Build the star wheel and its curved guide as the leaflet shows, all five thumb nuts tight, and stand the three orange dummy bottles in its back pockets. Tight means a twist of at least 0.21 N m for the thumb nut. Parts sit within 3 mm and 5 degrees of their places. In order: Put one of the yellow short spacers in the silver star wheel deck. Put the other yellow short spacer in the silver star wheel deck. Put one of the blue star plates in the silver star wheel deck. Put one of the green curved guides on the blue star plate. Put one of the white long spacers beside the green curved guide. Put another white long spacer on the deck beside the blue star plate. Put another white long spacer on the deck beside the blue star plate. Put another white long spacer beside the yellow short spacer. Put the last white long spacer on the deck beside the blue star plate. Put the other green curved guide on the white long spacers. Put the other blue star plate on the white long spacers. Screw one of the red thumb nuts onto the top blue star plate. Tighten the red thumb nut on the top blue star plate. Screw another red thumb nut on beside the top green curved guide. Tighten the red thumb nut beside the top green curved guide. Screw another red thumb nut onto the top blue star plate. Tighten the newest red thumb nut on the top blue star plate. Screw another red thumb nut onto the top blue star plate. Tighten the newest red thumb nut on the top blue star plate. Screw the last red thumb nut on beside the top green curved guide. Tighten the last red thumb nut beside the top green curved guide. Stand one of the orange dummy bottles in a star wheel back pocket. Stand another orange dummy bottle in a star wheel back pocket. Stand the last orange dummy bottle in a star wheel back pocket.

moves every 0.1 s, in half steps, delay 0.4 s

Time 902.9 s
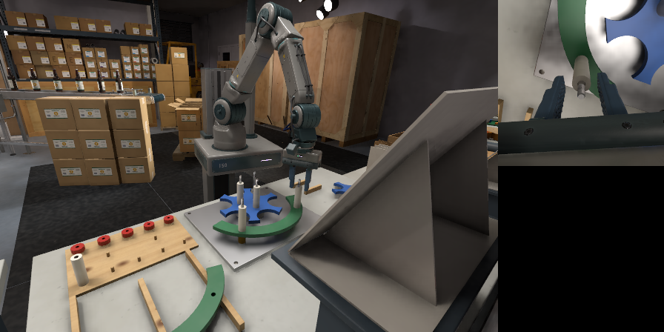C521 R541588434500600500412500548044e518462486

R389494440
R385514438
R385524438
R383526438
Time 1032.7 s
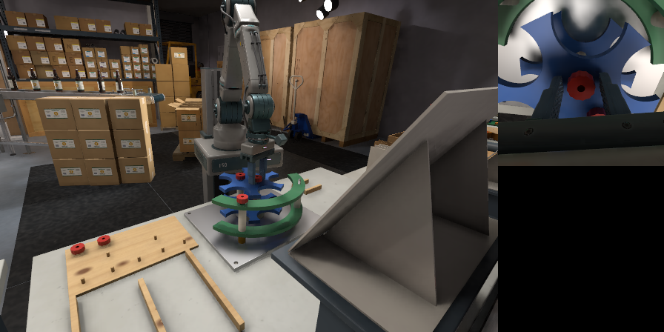C521 R507583433500600501442501418043e489455483

R500508500500372500500
R498508499500372500500
R500508500500374500500
R500508500500374500500
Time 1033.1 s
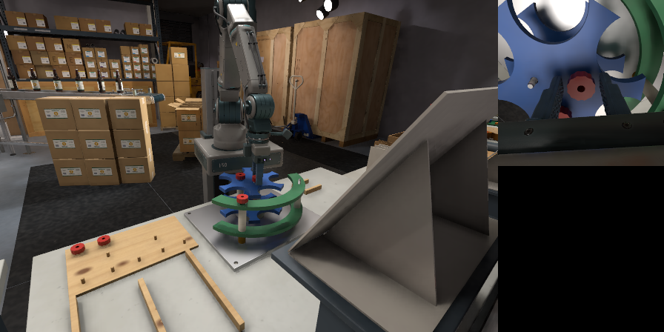C521 R507583433500600501528501404043e484455481

R500508500500372500500
R500510500500380500460
R500508500500420500460
R500508500500474500465
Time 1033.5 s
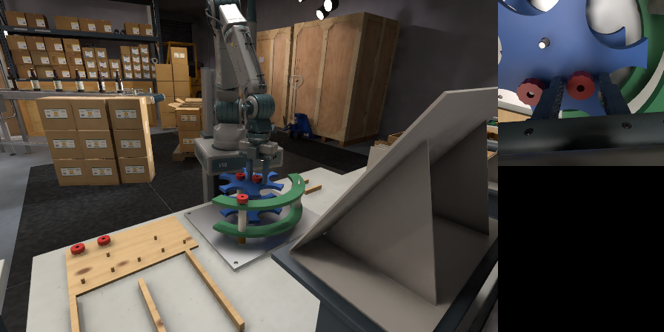C521 R507583433500600501592500461043e478456479

R500508500500542500500
R500508500500594500500
R500508500500622500500
R500508500500630500500
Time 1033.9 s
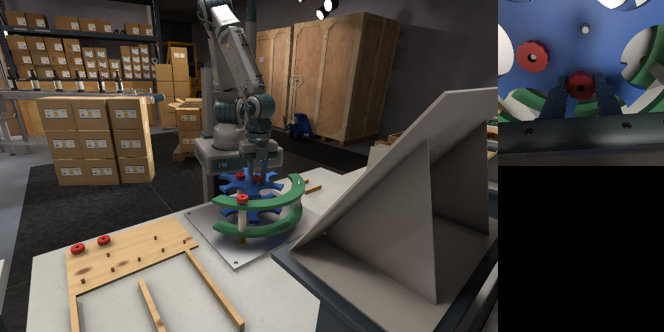C521 R507583433500600501596500528031e471457477

R500508500500630500500
R500508500500628500500
R502508501500628500500
R502508501500628500500
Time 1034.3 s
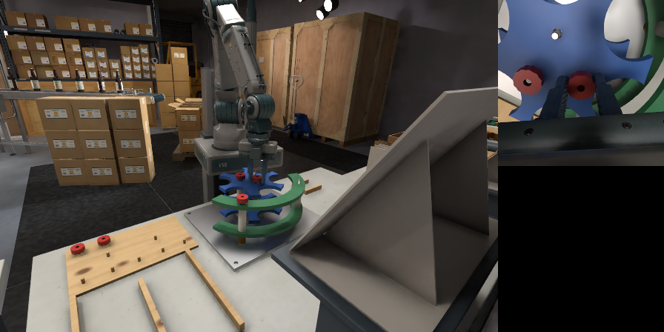C521 R507583433500600501594500465031e475456478

R502508501500628500500
R502508501500628500500
R502508501500628500500
R502508501500628500500
